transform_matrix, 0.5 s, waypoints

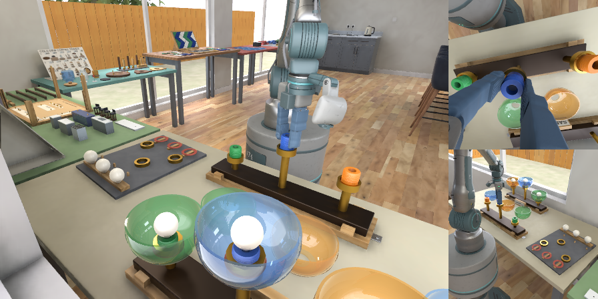R 275 330 194, 0 0 -100, 5 100 0, 36. Base. Camera 737 805 484, -43 -79 -44, -88 47 1
matrix: -0.999 0.052 0.001 0.275 0.052 0.999 -0.002 0.330 -0.001 -0.002 -1.000 0.194; gripper: 0.036
base: 0.000 0.000 0.000

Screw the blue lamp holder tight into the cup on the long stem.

matrix: -0.421 0.907 0.005 0.291 0.907 0.421 0.007 0.320 0.004 0.008 -1.000 0.194; gripper: 0.027
